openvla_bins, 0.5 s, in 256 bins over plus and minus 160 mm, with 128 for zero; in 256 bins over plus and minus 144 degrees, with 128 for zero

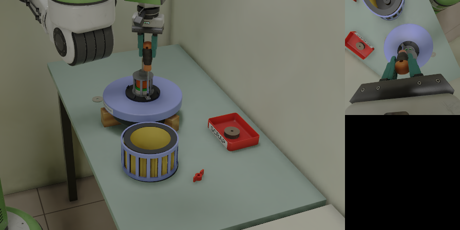R -79 -200 1637, -4 87 50, -99 -8 7, 31. Base. Camera 998, 3 -84 -54

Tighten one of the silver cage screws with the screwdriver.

127 127 129 126 172 156 58 128 128 128
